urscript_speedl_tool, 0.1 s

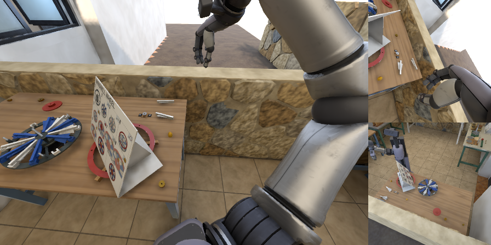R 55 133 379, 0 100 0, -43 0 90, 18, tips 13 24 104, 20 54 105, 6 54 105, -8 34 55. Base. Head -26 46. Camera 538, 0 72 70, 100 0 0

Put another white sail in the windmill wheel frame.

speedl(in_tool([0.032, 0.144, 0.005, 0.00, 0.02, 0.52]), a=5)
rq_move(167)
set_thumb([0.001, -0.081, 0.000])
set_index([0.000, 0.081, 0.000])
set_middle([0.000, 0.078, -0.001])
set_ring([0.000, 0.000, 0.000])
set_base([0.000, 0.000, 0.00])
set_head([0.00, 0.00])
